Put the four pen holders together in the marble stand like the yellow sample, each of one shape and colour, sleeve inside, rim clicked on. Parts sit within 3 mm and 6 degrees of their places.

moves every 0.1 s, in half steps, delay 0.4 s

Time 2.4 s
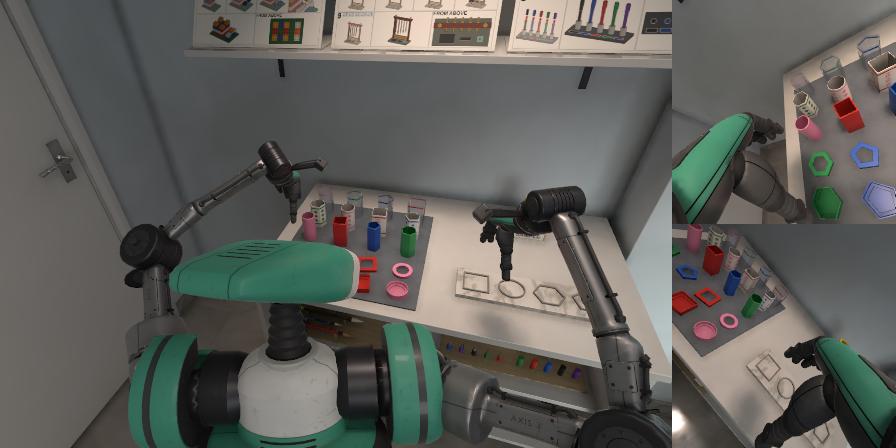C536 R576631396500600500500500600096t515488623i521606624m504606625r487607622l472604602e580623300 L464639463500600500501500400096t515512623i521394624m504394625r487393622l472396602e393625404

R499456492e542496517 L500452494e522506507
R500444494e541480520 L500440494503500501500e528496503
R499448496500500500500e532470521 L501446496e532494502
R499458503e524468513 L500462500e527492497
R499466504e520466508 L498472505498500501500e524492496
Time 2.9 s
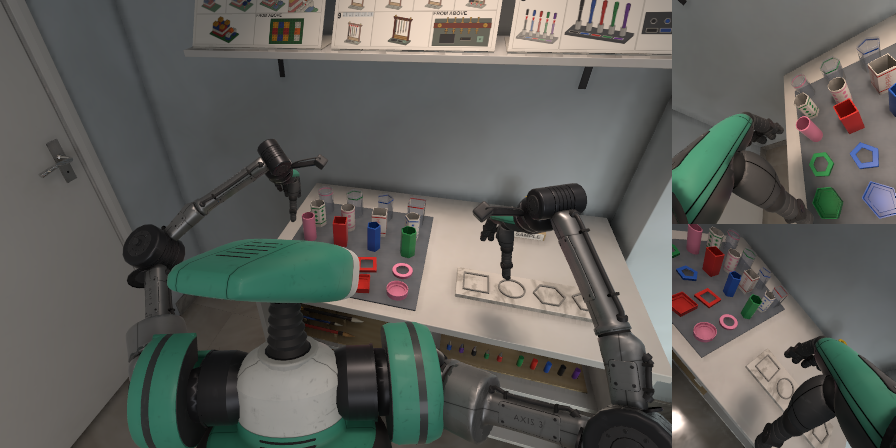C536 R575629396500600500500500600096t515488623i521606624m504606625r487607622l472604602e583625301 L464637463500600501501501400096t515512623i521394624m504394625r487393622l472396602e395627405

R500474506498500501500e516464505 L498478507e525496493
R500488506e511470502 L499492504498500501500e526510495
R499500504 L501506504e519518500
hold
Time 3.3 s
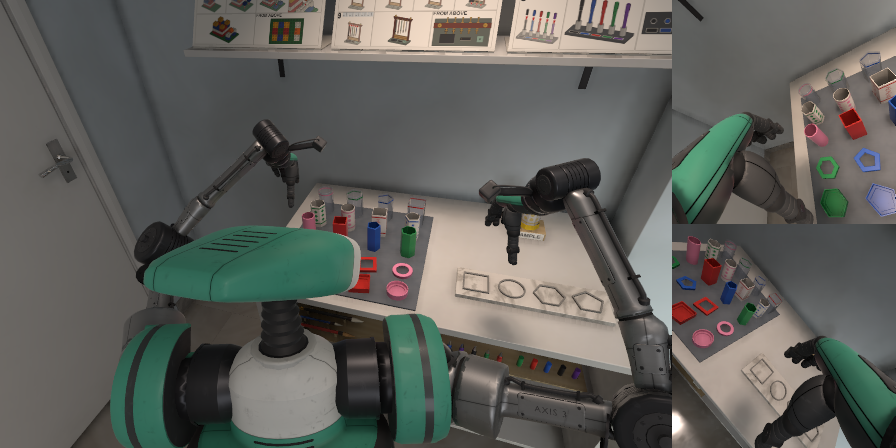C536 R576618395500600501500499600096t515488623i521606624m504606625r487607622l472604602e590619304 L464625462500600502501502400096t515512623i521394624m504394625r487393622l472396602e401625405

hold
R500496500500500500500
hold
E488500
